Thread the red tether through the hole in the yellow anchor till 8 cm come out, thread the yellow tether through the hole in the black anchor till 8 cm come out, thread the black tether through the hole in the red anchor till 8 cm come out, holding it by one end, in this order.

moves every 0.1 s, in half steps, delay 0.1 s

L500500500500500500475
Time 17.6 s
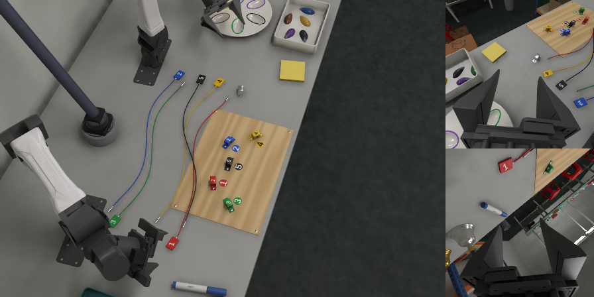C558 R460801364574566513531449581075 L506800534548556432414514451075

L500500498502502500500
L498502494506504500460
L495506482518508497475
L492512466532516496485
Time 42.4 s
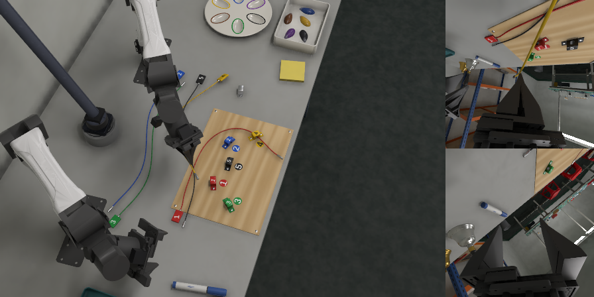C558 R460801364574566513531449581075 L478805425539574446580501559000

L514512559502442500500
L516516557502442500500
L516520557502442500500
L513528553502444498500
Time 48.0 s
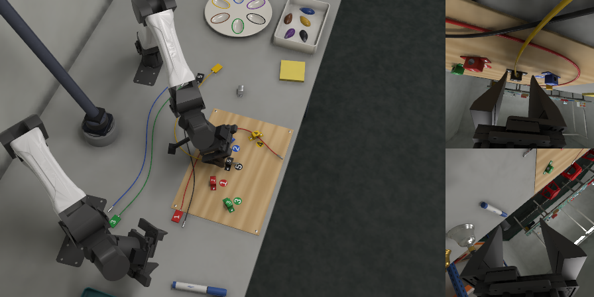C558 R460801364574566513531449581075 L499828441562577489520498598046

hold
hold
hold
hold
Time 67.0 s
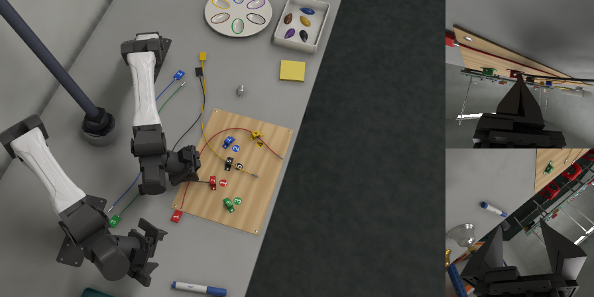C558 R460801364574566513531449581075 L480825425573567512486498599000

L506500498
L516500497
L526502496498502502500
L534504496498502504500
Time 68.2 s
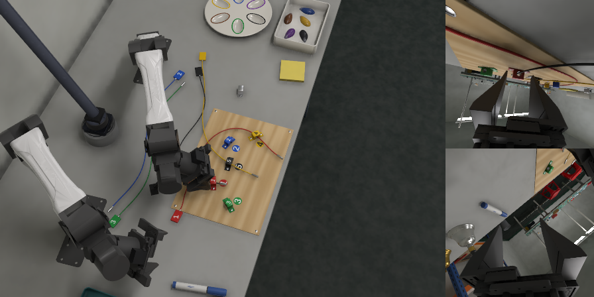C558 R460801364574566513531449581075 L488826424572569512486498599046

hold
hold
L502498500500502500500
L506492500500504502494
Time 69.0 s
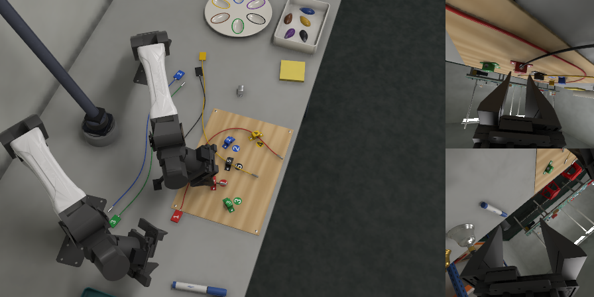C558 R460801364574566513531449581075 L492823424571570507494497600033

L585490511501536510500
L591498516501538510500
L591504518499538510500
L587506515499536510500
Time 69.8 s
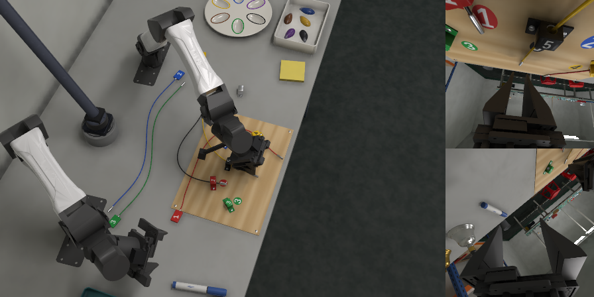C558 R460801364574566513530449581075 L519824429559579481533498594023

L512504499
hold
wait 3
L494514494
L488526493
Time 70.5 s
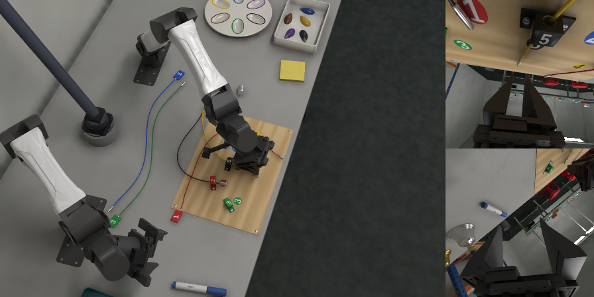C558 R460801364574566513530449581075 L521825430558579481534498594023

L490528495
L496522496
L500514498
L500510498
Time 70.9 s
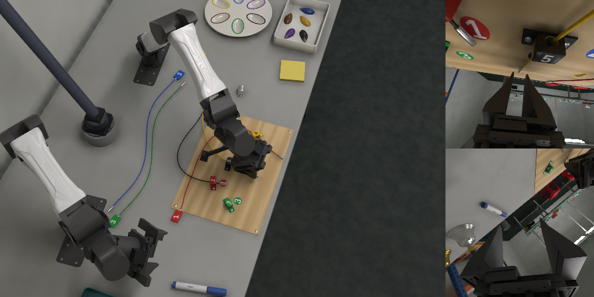C558 R460801364574566513531449581075 L520829429558579480535498594023

hold
hold
L502502498500500500477
hold
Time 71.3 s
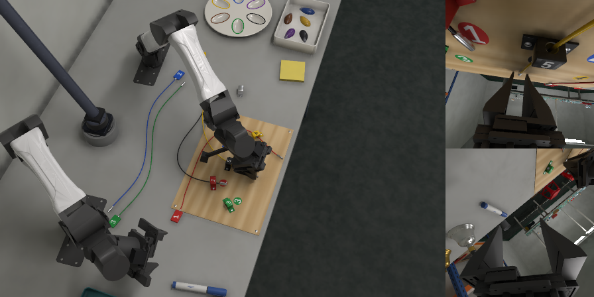C558 R460801364574566513531449581075 L519830429558579480535498594023

hold
hold
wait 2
L506500498
L514500495
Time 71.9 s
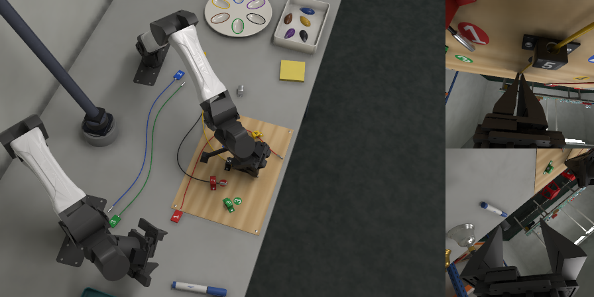C558 R460801364574566513531449581075 L520830428558579480535498594005

L522498493
L530500492500500500500
L530500492
L524500495500500500515
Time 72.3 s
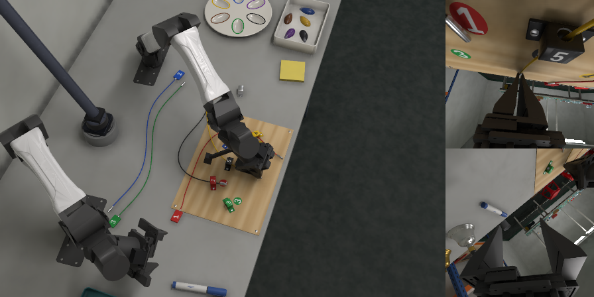C558 R460801364574566513530449581075 L523829427558579480535498594005

hold
hold
hold
hold
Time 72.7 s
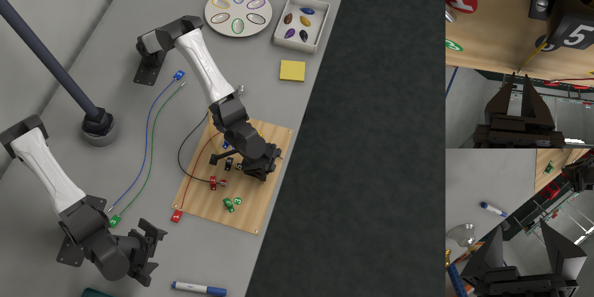C558 R460801364574566513531449581075 L526829427558579480534499594020

hold
L500500500500502500503
L498494500502500500506
L488484497502498502500
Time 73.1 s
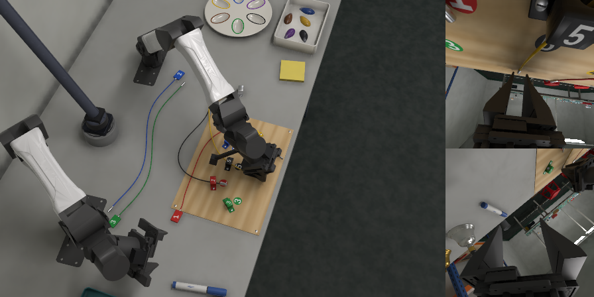C558 R460801364574566513531449581075 L526829427558579480534499594025

L474476496500492502500
L447476493500486502500
L425476491500482504500
L415482487500478504500
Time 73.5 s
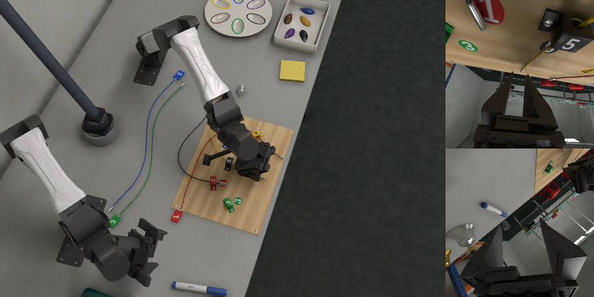C558 R460801364574566513531449581075 L520825425558580483529498596026

L413494487500478504500
L419506489502478504500
L433514492502482502500
L454522497502488502500
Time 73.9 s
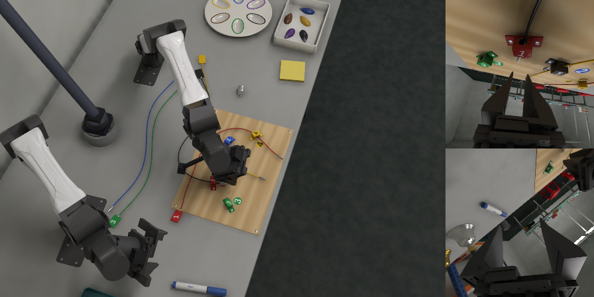C558 R460801364574566513531449581075 L504825423558581491517499599026

L472524502
L484522503
L492516502
L498508500
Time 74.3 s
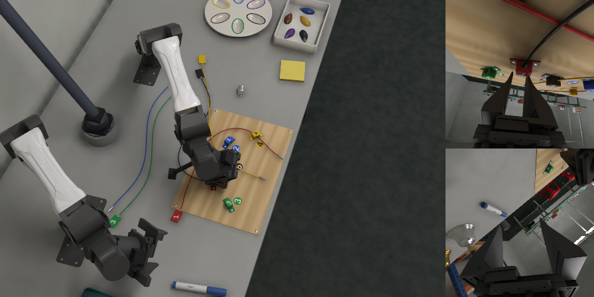C558 R460801364574566513531449581075 L499828423557582494514498599026

hold
L502504500500498498474
hold
hold
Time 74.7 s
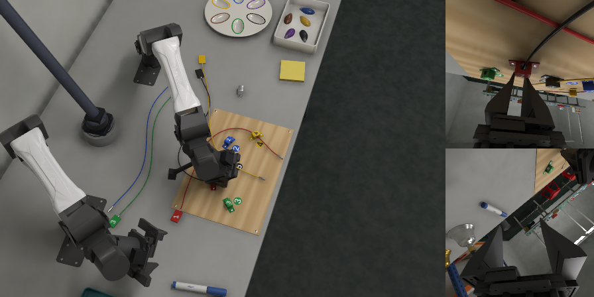C558 R460801364574566513531449581075 L499829423557582494513498599008

hold
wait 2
L512502497500498500500
L526502494
L545500489500500502500
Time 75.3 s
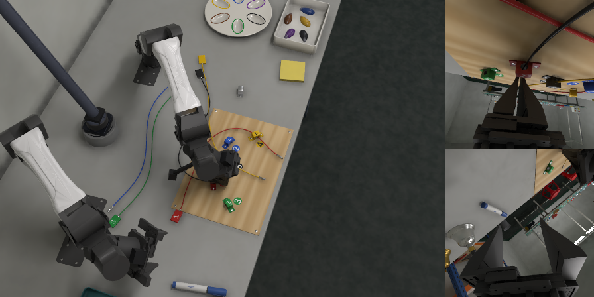C558 R460801364574566513531449581075 L500829422557582494513498599004

L561498488500500504500
L571500488
L572504490500500504500
L560504492502502504500
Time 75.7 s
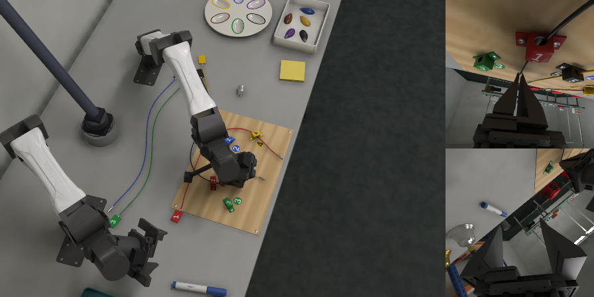C558 R460801364574566513531449581075 L512828420556582494512499599004

L544502493502502504516
L528500496
hold
hold
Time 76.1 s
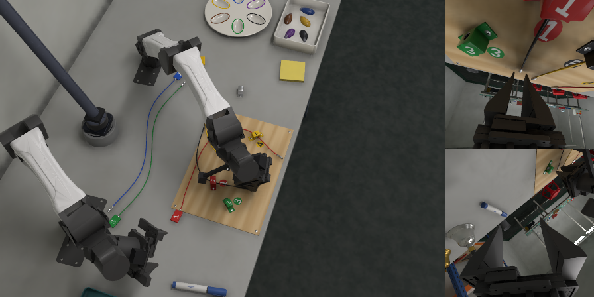C558 R460801364574566513530449581075 L519828419555584495512498599020

L502504502
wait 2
L498484502500512498519
L496462504498526496500
L489440513494544494500
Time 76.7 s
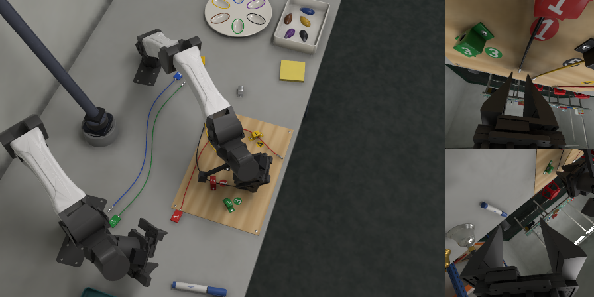C558 R460801364574566513530449581075 L519827420555583493516498599037

L479430523491558491500
L470430536491566489500
L467434542493568488500
L465434544493568490500
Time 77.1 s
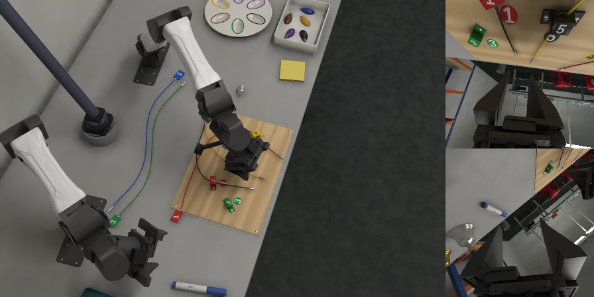C558 R460801364574566513531449581075 L515815424553579468550501587039

L469436542491566491500
L472444536491556491500
L476458530496542492500
L487474519498524494500
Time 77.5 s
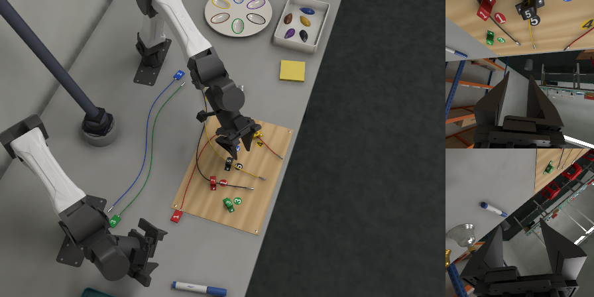C558 R460801364574566513531449581075 L509804431540574447579501561039

hold
hold
hold
hold
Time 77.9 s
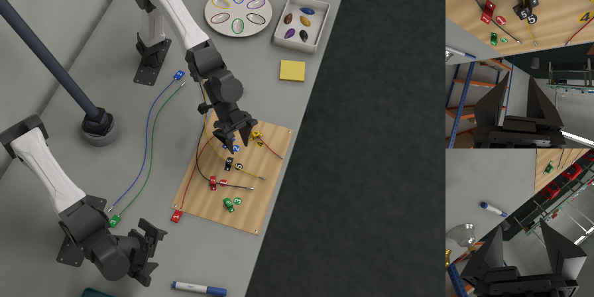C558 R460801364574566513530449581075 L508802433538573444583500556039

hold
hold
hold
hold
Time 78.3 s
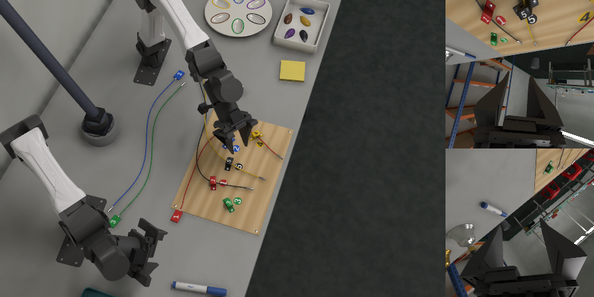C558 R460801364574566513530449581075 L508802433538573444583500556039

hold
hold
hold
hold
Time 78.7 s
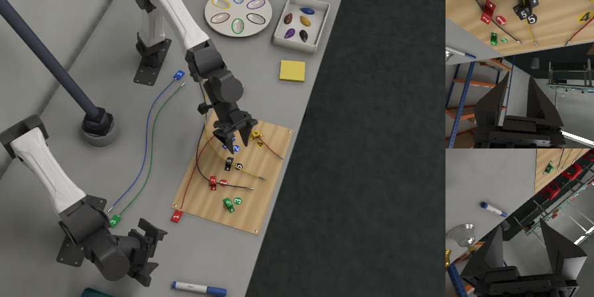C558 R460801364574566513530449581075 L508802433538573444583500556039

done
